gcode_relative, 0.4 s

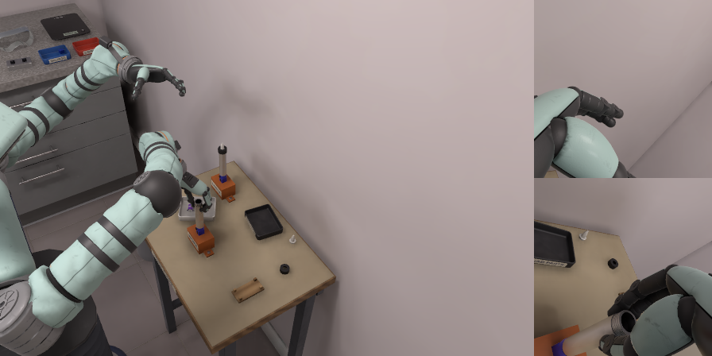R 515 9 982, 0 0 -100, 55 -83 0, 15, tips 12 26 104, 20 53 105, 5 53 104. L 470 75 1316, -31 -95 -4, -95 31 -3, 81, tips 13 10 103, 18 -89 104, 3 -89 105. Base. Camera 173 -765 1905, 42 58 -70, 84 -55 5

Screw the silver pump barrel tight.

T1 G91 G1 X0.3 Y0.9 Z1.0 A0.0 B0.0 C0.0 S0.4
T2 G91 G1 X0.0 Y0.4 Z0.0
